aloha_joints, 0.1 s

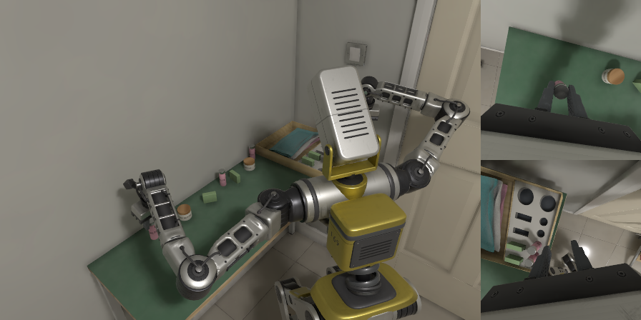R joints 129 58 -106 108 -76 97 -105, 420 -279 181, 16 -8 -98, -46 -89 0, 40. L joints 93 126 -70 115 90 -94 22, 205 579 135, 28 20 -94, 55 -83 -1, 25. Torso joints 232. Base. Camera -637 465 886, 81 -18 -56, -26 -96 -6
[1.630, 2.208, -1.215, 2.015, 1.569, -1.632, 0.378, 0.23, 2.247, 1.016, -1.857, 1.887, -1.320, 1.697, -1.834, 0.36, 0.232, 0.000, 0.000, 0.000]

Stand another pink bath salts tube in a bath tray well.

[1.642, 2.174, -1.192, 2.146, 1.624, -1.651, 0.439, 0.18, 2.246, 1.017, -1.857, 1.888, -1.320, 1.695, -1.834, 0.36, 0.232, 0.000, 0.000, 0.000]
